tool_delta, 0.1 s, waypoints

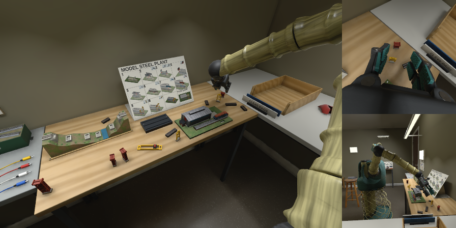R 314 446 849, 40 71 59, 83 -1 -55, 55. Base. Head -22 38. Camera 573, 0 61 79, 100 0 0

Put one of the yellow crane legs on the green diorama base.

R510490524508497493500 B500500500 E502500
